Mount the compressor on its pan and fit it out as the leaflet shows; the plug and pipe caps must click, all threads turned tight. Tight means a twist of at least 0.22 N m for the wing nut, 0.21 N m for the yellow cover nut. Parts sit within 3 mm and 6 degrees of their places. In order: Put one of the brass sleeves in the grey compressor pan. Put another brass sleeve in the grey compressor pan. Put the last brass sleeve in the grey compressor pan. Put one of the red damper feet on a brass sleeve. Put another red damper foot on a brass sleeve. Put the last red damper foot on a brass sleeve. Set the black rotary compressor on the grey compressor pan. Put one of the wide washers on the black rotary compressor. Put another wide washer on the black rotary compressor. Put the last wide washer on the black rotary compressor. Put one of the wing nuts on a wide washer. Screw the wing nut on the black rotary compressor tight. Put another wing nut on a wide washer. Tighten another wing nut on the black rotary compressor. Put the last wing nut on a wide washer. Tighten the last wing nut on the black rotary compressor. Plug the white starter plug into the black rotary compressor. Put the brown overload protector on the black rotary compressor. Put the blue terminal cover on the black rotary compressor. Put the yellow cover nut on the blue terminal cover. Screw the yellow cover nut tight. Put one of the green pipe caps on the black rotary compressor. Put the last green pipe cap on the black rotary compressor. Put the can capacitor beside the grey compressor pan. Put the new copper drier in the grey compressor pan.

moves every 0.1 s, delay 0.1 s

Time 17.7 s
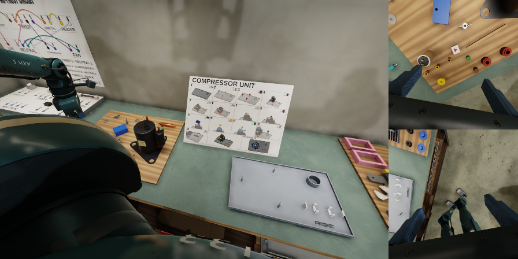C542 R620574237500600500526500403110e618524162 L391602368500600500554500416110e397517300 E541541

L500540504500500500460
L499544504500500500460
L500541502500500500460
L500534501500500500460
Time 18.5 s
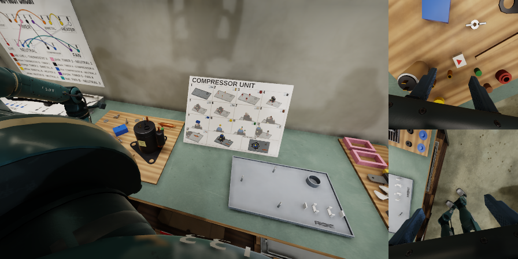C542 R620574237500600500526500403110e618524162 L391628369500600500554500416055e399530309 E541541

hold
L500500500
L499501500
L494504499
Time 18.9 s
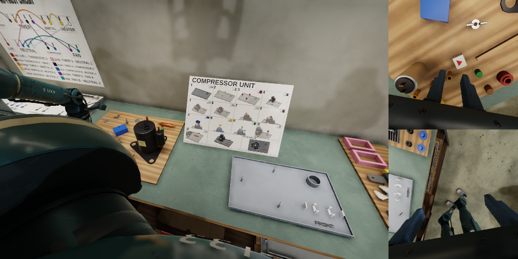C542 R620574237500600500526500403110e618524162 L391629369500600500554500416028e399530310 E541541

L490507498501499500500
L492511498
L496514499
L499513500
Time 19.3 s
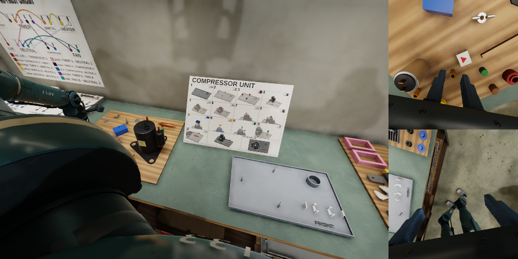C542 R620574237500600500526500403110e618524162 L388632369500600501555500416028e399533311 E541541

L499510500
L500505499
L500502500
hold
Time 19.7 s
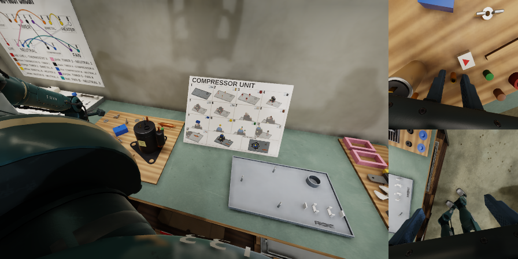C542 R620574237500600500526500403110e618524162 L387636369500600501555500416028e399534312 E541541

L500500500500500500472
hold
hold
hold
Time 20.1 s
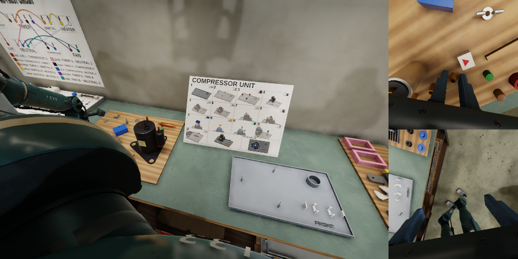C542 R620574237500600500526500403110e618524162 L387636369500600501555501416011e399534311 E541541

hold
hold
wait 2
L500491500
L501481501
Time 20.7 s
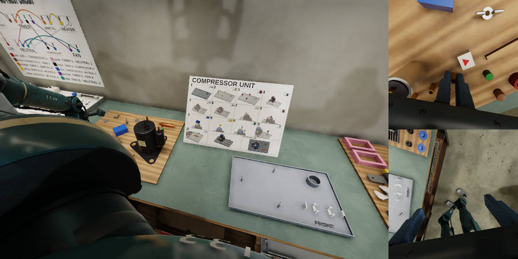C542 R620574237500600500526500403110e618524162 L387636369500600501555500416010e399533311 E541541

L504470502
L510466503
L521468508503500499500
L533475513506500498500
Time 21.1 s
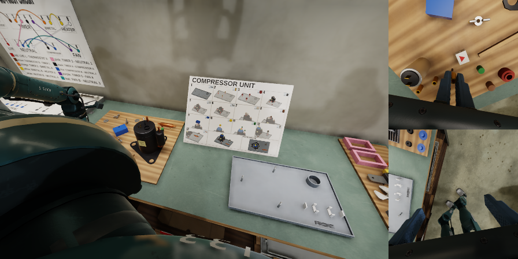C542 R620574237500600500526500403110e618524162 L390623370500600501555501416010e398526307 E541541

L542480517507500498500
L548482519507500498500
L550484519507500498500e501501502
L551484519508500498500
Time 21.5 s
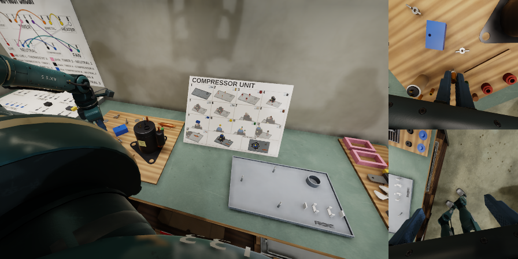C542 R620574237500600500526500403110e618524162 L408615377502599511555508417010e399523307 E541541

L551483520508500497500
L550483520507500497500
L551484520507500498500
L551484519508500498500
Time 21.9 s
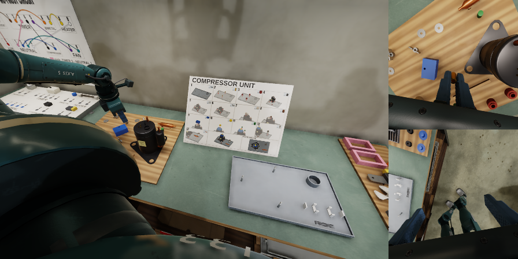C542 R620574237500600500526500403110e618524162 L427609385505598521555514418010e400525309 E541541

L550483519508500498500
L550482518508500497500
L551483517508500497500
L552483515508500498500
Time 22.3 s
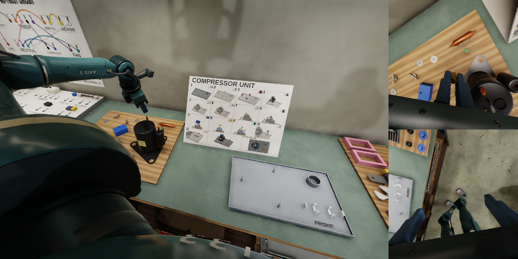C542 R620574237500600500526500403110e618524162 L451601394508594533556523420010e403539317 E541541

L553483511509500498500
L554482508509500498500
L554482504509500497500
L553482500509501497500
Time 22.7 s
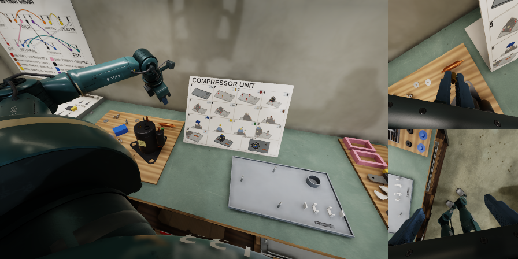C542 R620574237500600500526500403110e618524162 L473593398511589544557530423010e413556325 E541541

L553483494510501497500
L553484490509500498500
L552486484503501497500
L550488479497502497500
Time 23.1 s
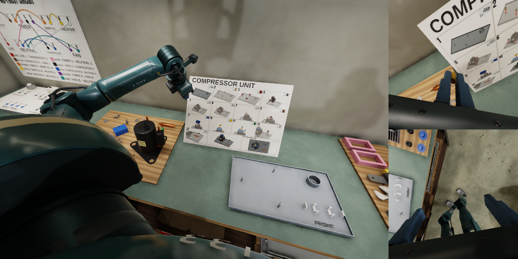C542 R620574237500600500526500403110e618524162 L495587396514583554557538427010e427565332 E541541

L548489473494502496500
L546489469493502496500
L543490465493502497500
L541491462494502497500
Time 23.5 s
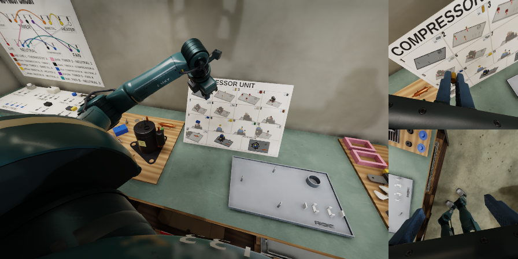C542 R620574237500600500526500403110e618524162 L515582384520586547557528423010e443568337 E541541

L539492459494501497500
L537493457494501497500e528495506
L535494455494502497500e523489506
L532494454494502497500e521485506
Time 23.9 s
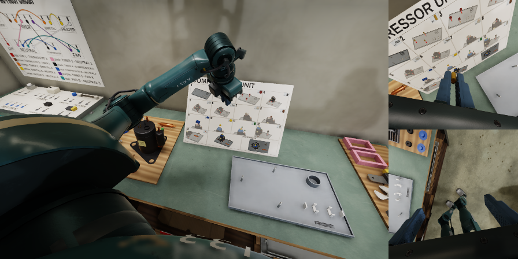C542 R620574237500600500526500403110e618524162 L532579367525589539557520420010e455567339 E541541

L532495453494502497500e523486505
L531495453494502497500e523482505
L531495452494502497500e525480504
L530494452494502497500e530484501
